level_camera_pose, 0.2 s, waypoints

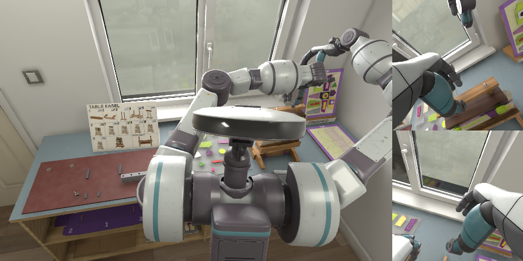R 601 577 1147, -34 94 -5, -13 0 99, 76, tips 21 10 153, 30 106 155, 6 106 154. L 514 699 1028, 0 100 1, 23 1 -97, 35, tips 22 -30 153, 33 -86 154, 9 -86 154. Base. Camera 1112, 1 67 75, 100 -2 0
R650644537466594495487500599076t500500500i500500500m500500500 L628675507500600501523501403035t500500500i500500500m500500500 B500500500

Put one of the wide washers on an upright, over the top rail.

R650644537467594495487500599077 L628671507500600501523501403035i500501500m500501500
